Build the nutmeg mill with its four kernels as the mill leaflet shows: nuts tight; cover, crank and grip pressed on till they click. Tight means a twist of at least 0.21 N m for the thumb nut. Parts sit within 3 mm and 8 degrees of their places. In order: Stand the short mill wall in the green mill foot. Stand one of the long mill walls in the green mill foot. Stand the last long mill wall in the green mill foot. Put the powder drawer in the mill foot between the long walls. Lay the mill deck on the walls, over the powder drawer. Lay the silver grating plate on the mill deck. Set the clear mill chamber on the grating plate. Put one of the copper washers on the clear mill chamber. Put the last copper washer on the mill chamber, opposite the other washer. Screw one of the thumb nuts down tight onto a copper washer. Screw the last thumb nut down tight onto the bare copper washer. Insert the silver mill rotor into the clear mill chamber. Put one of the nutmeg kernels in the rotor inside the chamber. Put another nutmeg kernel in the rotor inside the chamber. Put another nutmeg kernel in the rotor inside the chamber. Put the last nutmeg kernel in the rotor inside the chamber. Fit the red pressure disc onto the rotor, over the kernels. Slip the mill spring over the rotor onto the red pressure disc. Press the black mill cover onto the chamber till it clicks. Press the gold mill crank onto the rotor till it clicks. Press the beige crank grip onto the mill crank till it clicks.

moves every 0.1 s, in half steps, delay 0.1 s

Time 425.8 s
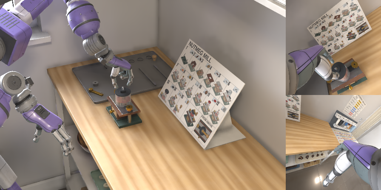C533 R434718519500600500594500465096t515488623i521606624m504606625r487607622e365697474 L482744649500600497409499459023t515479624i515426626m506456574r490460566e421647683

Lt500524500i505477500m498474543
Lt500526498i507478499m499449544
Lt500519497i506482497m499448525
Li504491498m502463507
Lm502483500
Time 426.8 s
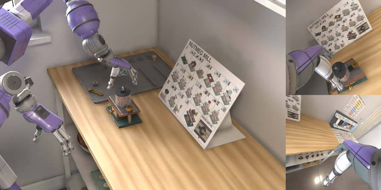C533 R434718519500600500594500465096t515488623i521606624m504606625r487607622e365697474 L480745651500600498410499456092t515508624i524401626m506402626r490460566e420648685

L465520542502474500500i500510500m500511500e490508517
L458524549502470500500i500510500m500512500e487512522
L454526555500466500500t500497499i500510500m500512500e483516525
L454524555500466500500t500492499i500510499m500512499e483514525
L452526557502466501500t500491500i500511500m500511500e485514522
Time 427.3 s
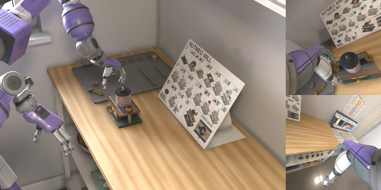C533 R434718519500600500594500465096t515488623i521606624m504606625r487607622e365697474 L470751663501600498425499434061t515495625i524418626m506420626r490460566e416651691

L452528557502464501500t500491500i500505500m500505500e486514520
L452530557502464501500t500490500i500505500m500504500e488514517
L454526555500466502500t500490500i500504500e487510515
L452526557500466502500t500498499i500504499m500503499e487508514
L454526555502466500500t500499500i500501500m500501500e488508511
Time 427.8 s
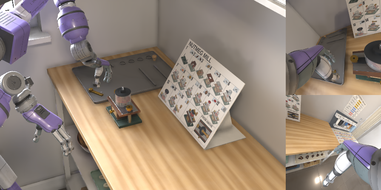C533 R434718519500600500594500465096t515488623i521606624m504606625r487607622e365696474 L457758679500600498451499413036t515480625i524429625m506429625r490460566e411654696

L452528555502464501500t500498500i500501500e490508511
L456524554502466501500t500493499i500502500m500502500r500500499e492506508
L457524552502468501500t500499500i501500500m500499500r500500501e492504510
L461522544500472502500t500499500i500499500r500500501
L470516536500478500500t500501500
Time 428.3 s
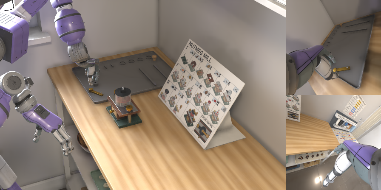C533 R434718519500600500594500465096t515488623i521606624m504606625r487607622e365696474 L444765693500600500480500402032t515477624i524430625m506430625r490460566e409656698

L478512528500484500500
L484510520502488500500
L490506511
L497502503500498502500
hold
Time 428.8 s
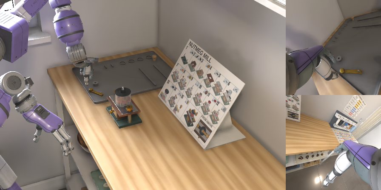C533 R434718519500600500594500465096t515488623i521606624m504606625r487607622e365697474 L439768699500600500492500400033t515477624i524429625m506429625r490460566e408656699

L500500500
hold
hold
hold
L510520500
L518540500
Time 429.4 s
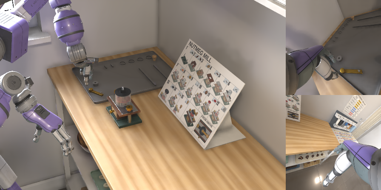C533 R434718519500600500594500465096t515488623i521606624m504606625r487607622e365696474 L440770699500600500492500400033t515477624i524429625m506429625r490460566e409659699

L515542501
L508530500500500498500t500498500i500502500m500503500
L502526500t500492500i500508500m500508500
L500524498t500489500i500511500m500512500
L499516494t500492500i500508500m500504500
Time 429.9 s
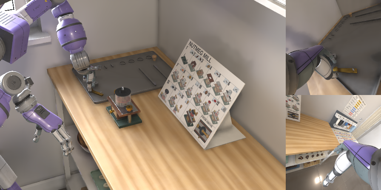C533 R434718519500600500594500465096t515488623i521606624m504606625r487607622e365697474 L442778699500600500492500400019t515471624i524436625m506437625r490460566e409670703

L500504492t500499499i500498499m500499499r500500499
L500500492t501498498i499499498m500498498r500500497
Lt501497498m500500499
Lt501491498i499507499m500506499r500500497
Lt501491498m500507499r500500497
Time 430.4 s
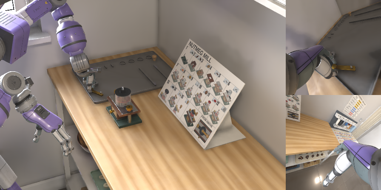C533 R434718519500600500594500465096t515488623i521606624m504606625r487607622e365697474 L442779697500600500492500400014t515467623i523437624m506438624r490459563e409672704

Lt501490498i500507499r500500497
Lt501489497i499507498r500500497
Lr500500497
hold
Lr500499498
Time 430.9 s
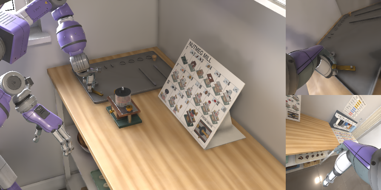C533 R434718519500600500594500465096t515488623i521606624m504606625r487607622e365697474 L442779697500600500492500400012t515466623i523438625m506440624r490459558e409671704

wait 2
L500488500r500499499
L500474500
L500462500
L500462500e504450483
L500474500
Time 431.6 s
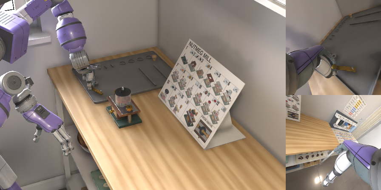C533 R434718519500600500594500465096t515488623i521606624m504606625r487607622e365696474 L442773697500600500492500400012t515466623i523438625m506440624r490458557e409663701

Lt501487496i499508498m500505498r500499499
Lt501485496i499509498m499506498
Lt502484494i499510497m499507497
L501496498
L513482485500504500500t502483494i498511496m500508497
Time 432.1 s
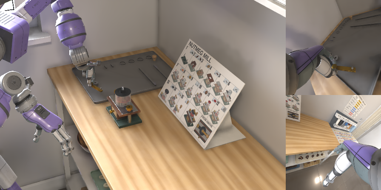C533 R434718519500600500594500465096t515488623i521606624m504606625r487607622e365697474 L442771697500600500492500400011t515465623i524438625m506440624r490457556e409661700

L525462467500508498500
L537444450498510499500
L547430439498514499500
L551428432497516497500e505468480
L556426427497518497500
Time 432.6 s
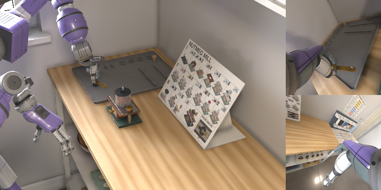C533 R434718519500600500594500465096t515488623i521606624m504606625r487607622e365696474 L450760687501600499484499401011t515466623i523438625m506441624r490457556e409656698

L560430424495520497500
L562432423495524495500e515476476
L563442421493530496500e520476471
L564454416491534496500e523482470
L564466418493532496500e530486464
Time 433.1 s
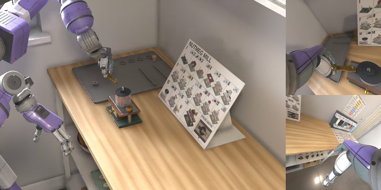C533 R434718519500600500594500465096t515488623i521606624m504606625r487607622e365697474 L468740664504600494460496408011t515466623i523438625m506441624r490457556e415648689

L560478424493526496500
L542506444495518497500
L522528472
L508524492498502499500
L502508500
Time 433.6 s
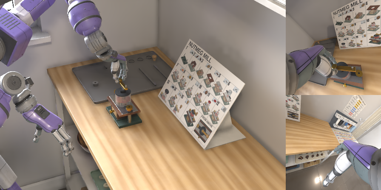C533 R435718519500600500594500465096t515488623i521606624m504606625r487607622e365697474 L479740649504599489445494417011t515466623i523438625m506441624r490457556e423648681

hold
hold
hold
hold
hold
L500502500510498491500
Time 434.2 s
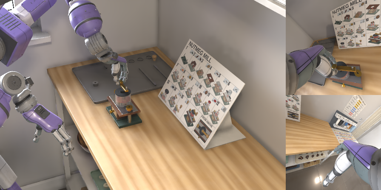C533 R434718519500600500594500465096t515488623i521606624m504606625r487607622e365697474 L479741649505599488445493417011t515466623i523438625m506441624r490457556e423649682

L501504498520498483500
L501504494522498480500e528500464
L501502494518498481500e524514480
hold
L500502500503500497500
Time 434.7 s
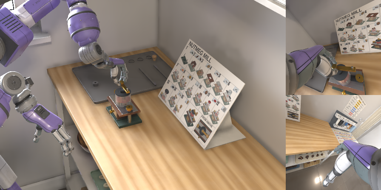C533 R434718519500600500594500465096t515488623i521606624m504606625r487607622e365696474 L480741649519598504447514416011t515466623i523438625m506441624r490457556e428649675

L500498500
hold
hold
hold
hold
L506502499493500504500
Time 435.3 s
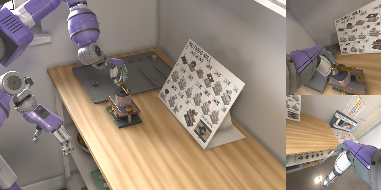C533 R434718519500600500594500465096t515488623i521606624m504606625r487607622e365697474 L480741649519598505447514416011t515466623i523438625m506441624r490457556e429649675

L510506498485502508500
L506506501489502505500
L503506503
L501506504
L499506504
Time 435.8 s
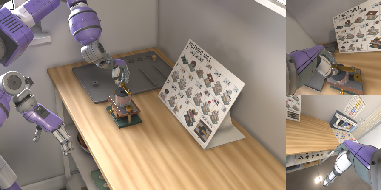C533 R434718519500600500594500465096t515488623i521606624m504606625r487607622e365697474 L481743649516599498446507416011t515466623i523438625m506441624r490457556e428651678

L499506504i498512496m500506498
L499506502
L500506500
L500508498
hold
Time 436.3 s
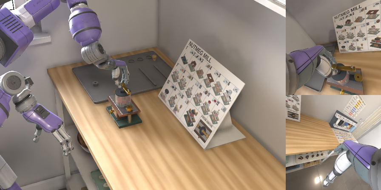C533 R434718519500600500594500465096t515488623i521606624m504606625r487607622e365697474 L481744650516599498446507416011t515465623i523439625m506441624r490457556e428652678

hold
L500500500
L500492500
L500486500
L500484500
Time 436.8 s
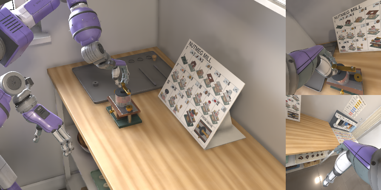C533 R435718519500600500594500465096t515488623i521606624m504606625r487607622e365697474 L481743650516599498446507416011t515466623i523438625m506441625r490457556e427651679

L500490500
hold
hold
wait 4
L491496498
L483494498
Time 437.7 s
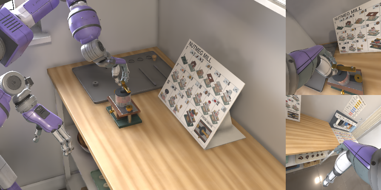C533 R434718519500600500594500465096t515488623i521606624m504606625r487607622e365697474 L481741650516599498446507416011t515466623i523438625m506441625r490457556e426650679

L485496499
hold
hold
hold
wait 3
L509506496502500500500
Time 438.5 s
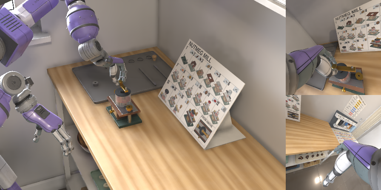C533 R434718519500600500594500465096t515488623i521606624m504606625r487607622e365697474 L479741649516599498446507416011t515466623i523439625m506441625r490457556e426650680

L517510492504500499500
L513510495
L504508501
L499506504
L499504504
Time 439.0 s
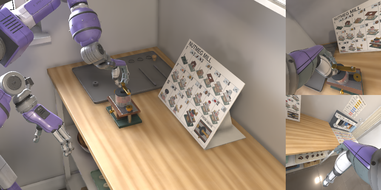C533 R435718519500600500594500465096t515488623i521606624m504606625r487607622e365697474 L481743649516599500446509416011t515466623i523439625m506441625r490457556e428651677

L499506504
L501506504
L500506500
L500506498
hold
